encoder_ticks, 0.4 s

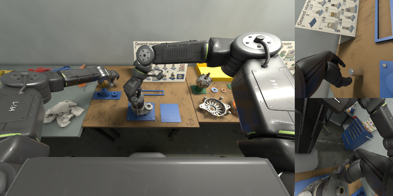R joints 98 17 -103 97 132 -61 -69, 383 60 233, -1 -1 -100, -70 71 0, 12, tips 13 22 104, 13 56 105, 5 37 55, -8 35 49, -18 35 44. L joints 82 38 -115 71 57 -24 16, 665 253 67, 23 29 -93, -79 62 0, 21, tips 13 -16 104, 13 -63 106, 5 -37 63, -8 -34 56, -18 -33 50. Torso joints 749. Base. Head 0 56. Camera 126 1 627, 56 0 -83, 0 -100 0
3165,2243,875,3149,3545,1349,1265,12,13,22,104,13,56,105,5,37,55,-8,35,49,-18,35,44,2981,2485,743,2850,2699,1780,2232,21,13,-16,104,13,-63,106,5,-37,63,-8,-34,56,-18,-33,50,749,0,0,2048,2048,2686

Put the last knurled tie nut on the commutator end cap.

3161,2245,873,3150,3541,1353,1263,0,13,27,103,14,50,103,5,37,55,-8,35,49,-17,35,44,2981,2486,743,2851,2699,1781,2232,21,12,-16,104,13,-63,106,5,-37,63,-8,-34,56,-18,-33,50,749,0,0,2048,2049,2684
